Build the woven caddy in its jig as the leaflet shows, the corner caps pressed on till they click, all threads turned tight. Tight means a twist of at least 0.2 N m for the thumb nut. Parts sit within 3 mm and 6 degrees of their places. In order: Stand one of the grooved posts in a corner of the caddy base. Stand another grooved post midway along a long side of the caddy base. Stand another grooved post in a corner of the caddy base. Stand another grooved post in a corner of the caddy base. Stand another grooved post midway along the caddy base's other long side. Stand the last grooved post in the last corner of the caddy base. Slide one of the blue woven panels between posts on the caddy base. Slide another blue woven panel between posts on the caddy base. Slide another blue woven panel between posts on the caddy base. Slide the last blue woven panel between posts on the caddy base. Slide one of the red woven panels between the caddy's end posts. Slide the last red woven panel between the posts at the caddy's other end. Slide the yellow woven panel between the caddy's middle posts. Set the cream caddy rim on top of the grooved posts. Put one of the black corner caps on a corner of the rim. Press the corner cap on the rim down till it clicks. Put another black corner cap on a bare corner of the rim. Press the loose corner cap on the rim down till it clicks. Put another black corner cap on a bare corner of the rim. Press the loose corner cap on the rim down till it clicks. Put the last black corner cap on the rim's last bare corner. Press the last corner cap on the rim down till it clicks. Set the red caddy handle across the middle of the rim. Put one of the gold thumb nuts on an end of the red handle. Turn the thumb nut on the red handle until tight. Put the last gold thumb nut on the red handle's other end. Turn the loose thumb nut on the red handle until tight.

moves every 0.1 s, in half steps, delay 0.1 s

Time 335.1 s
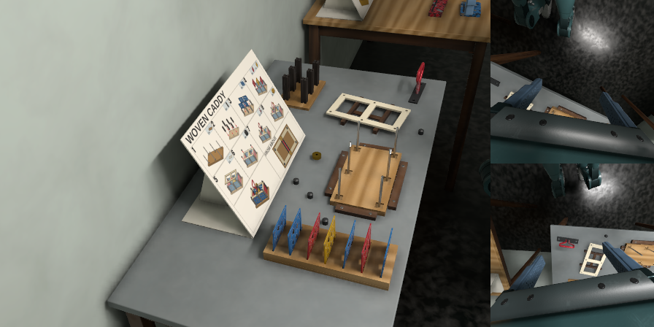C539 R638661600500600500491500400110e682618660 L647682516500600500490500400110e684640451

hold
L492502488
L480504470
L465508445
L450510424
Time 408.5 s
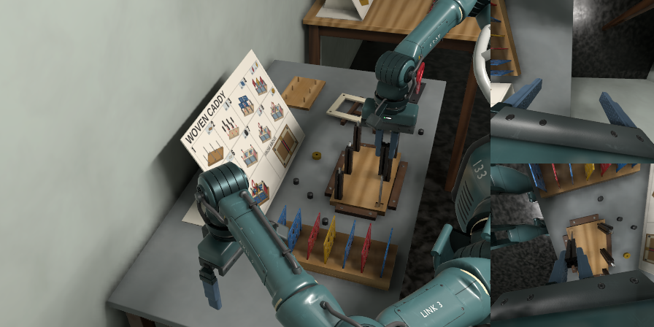C539 R565695487500600500407500537017e620624535 L481687398500600500444500417110e521651337

hold
R500502500
R500506500
R500508500
R500506500
R500506500
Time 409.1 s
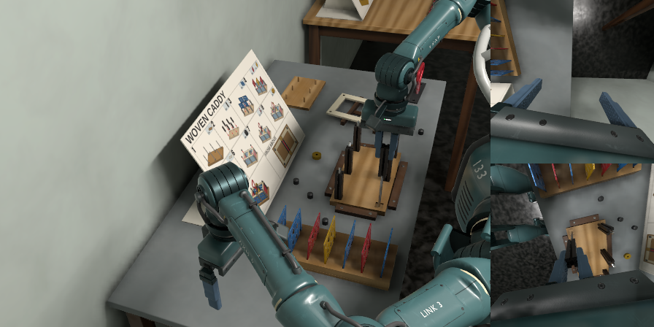C539 R565696487500600500407500537017e619625535 L481687398500600500444500417110e521651337

R500508500
R500508500
R500506500
R500504500
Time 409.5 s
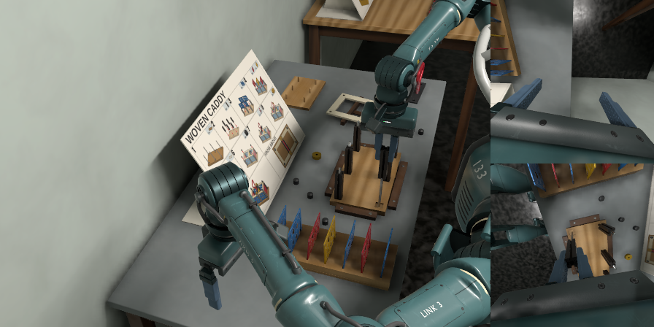C539 R565698487500600500407500537017e619625536 L481687398500600500444500417110e521651337

R500502500500502500500
hold
hold
R500518500
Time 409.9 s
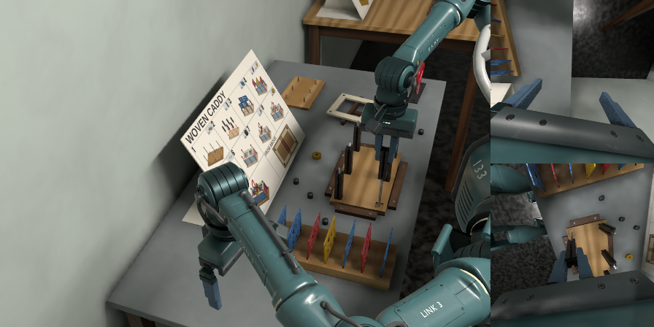C539 R565698487500600500407500538017e619625536 L481687398500600500444500417110e521651337

R500540500e489508500
R500562500e480514500
R498572499
R500570500
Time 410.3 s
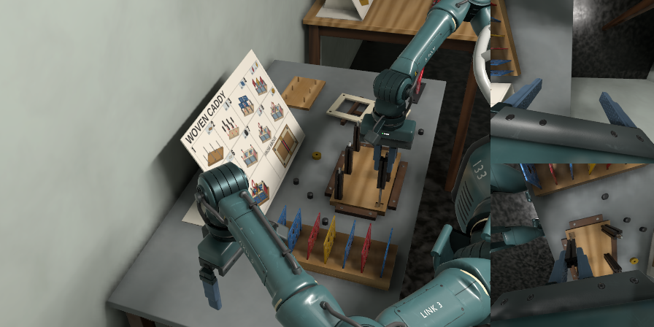C539 R565709487500600501407500538017e615628536 L481687398500600500444500417110e521651337

R500562500
R500548500
R500536500
R499524502
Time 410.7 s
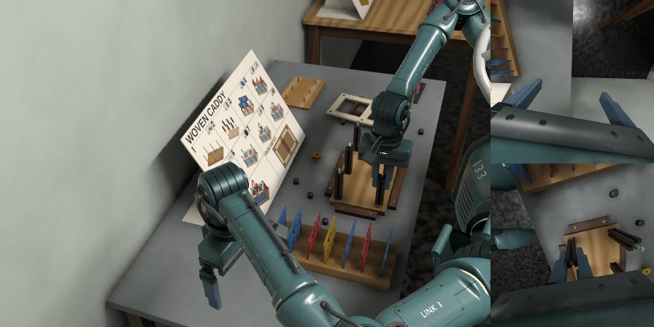C539 R565719487500600500407500538017e611632536 L481687398500600500444500417110e521651337

R500514500
R500506500
R500504500
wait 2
R500504500500500500512
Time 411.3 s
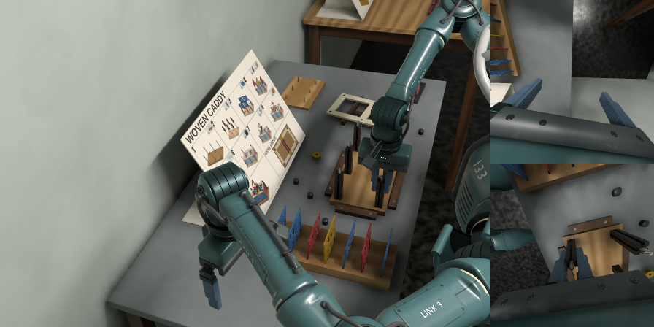C539 R565722487500600500407500538017e610634537 L481687398500600500444500417110e521651337

hold
hold
hold
R500488500
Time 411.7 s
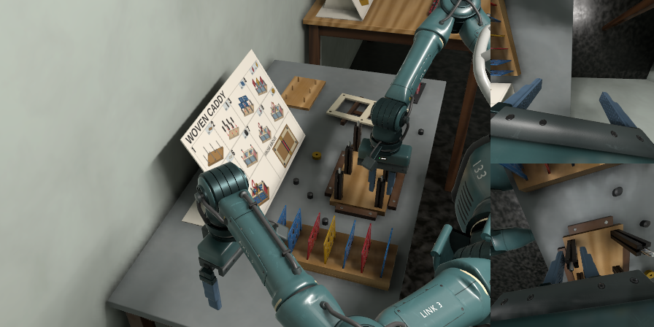C539 R565722487500600500407500538029e610634537 L481687398500600500444500417110e521651337

R500468500
R500442500e525472498
R500416500e535462495
R494410493500500500489e528464490
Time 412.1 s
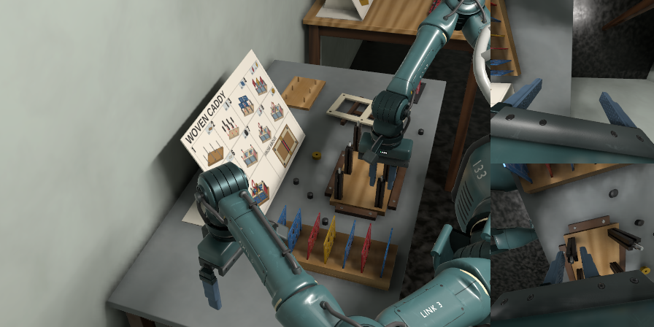C539 R565714487500600501407500538029e614629536 L481687398500600500444500417110e521650337

R487424479e508470482
R473456458e472478468
R457490433e439486454
R446514418e419496441
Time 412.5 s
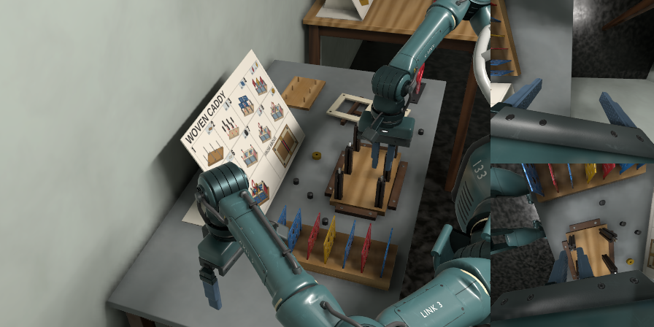C539 R561701481500600501407500538018e610624530 L481686398500600500444500417110e521650337

R442522414e416504433
R442522412e421510431
R444522412e426514429
R447520420e437516433
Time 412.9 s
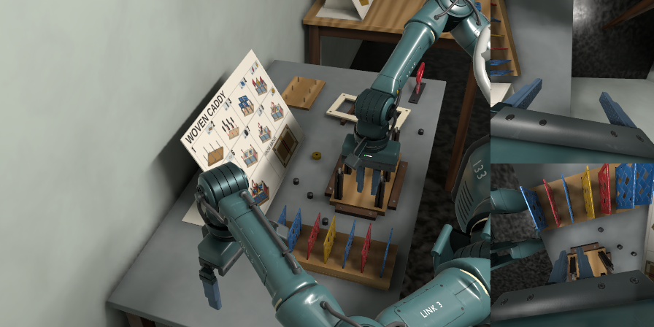C539 R549705463500600501407500538018e593626515 L481687398500600500444500417110e521651337

R455518433e451518442
R467518451497500501500e465518456
R479522469
R487522484
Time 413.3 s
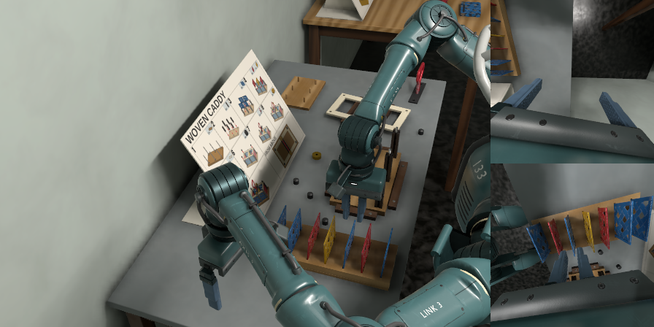C539 R541709450500600500407500538018e585629505 L481687398500600500444500417110e521651337

R496520494
R500512500
hold
R500502500
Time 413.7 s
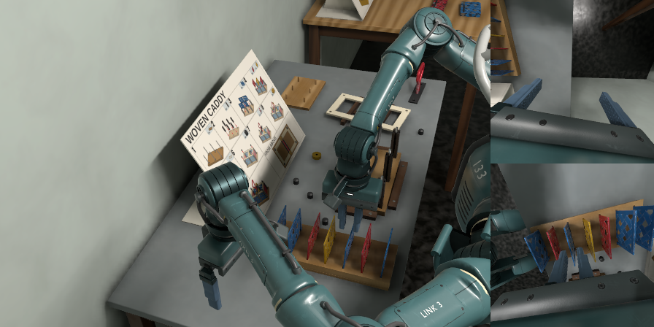C539 R540712449500600500407500538018e583631504 L481687398500600500444500417110e521651337

hold
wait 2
R499516497502498501500
R500532496504498500500
R502540496
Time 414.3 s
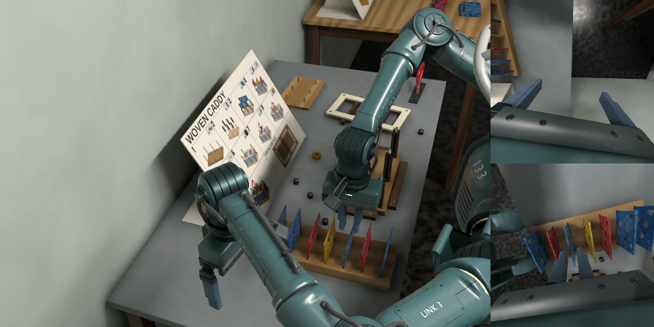C539 R540713449500600500407500537018e583631504 L481687398500600500444500417110e521651337

R500534500
R500526500
R500518500
hold
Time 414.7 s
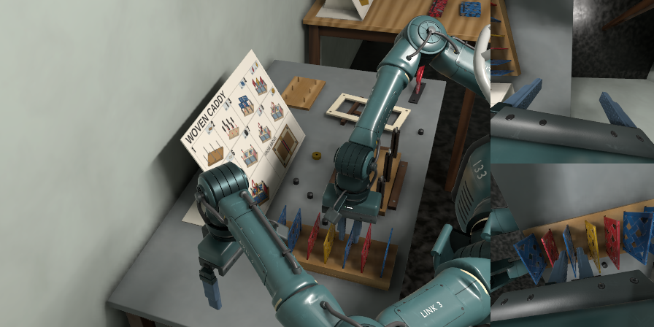C539 R540721448500600502407500537018e580635502 L481687398500600500444500417110e521651337

R500502500
R500500500500500500481
hold
hold
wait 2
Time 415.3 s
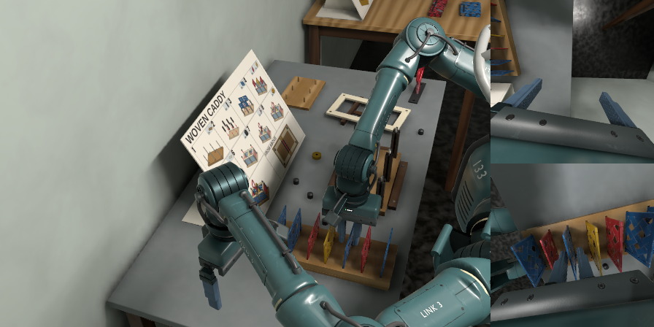C539 R540722448500600502407500537018e580635502 L481687398500600500444500417110e521651337

hold
hold
hold
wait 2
R500480500
